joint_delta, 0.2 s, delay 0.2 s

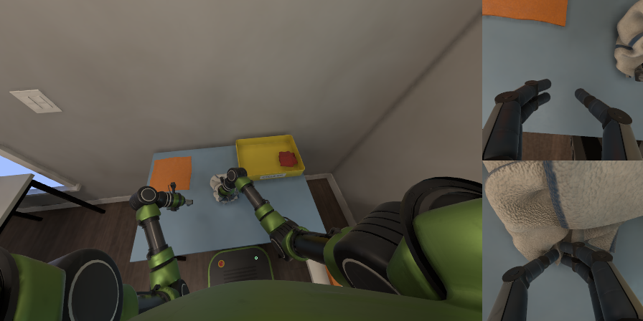R joints -25 8 79 38 -85 92, 450 17 799, 2 -4 -100, 34 -94 4, 0, tips 0 -14 144, 12 4 145, -12 2 146. L joints 18 -12 119 43 -106 81, 401 244 910, 17 0 -98, 0 -100 0, 36, tips 0 28 146, 12 -26 147, -12 -26 147. Torso joints 704. Base. Head -8 56. Camera 103 -9 1698, 55 -8 -83, -14 -99 0

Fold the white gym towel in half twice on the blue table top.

R500484558499467526500t500508497i500495498m500492496 L500499500500500500499t500500500i500500500m500500499 B500500500
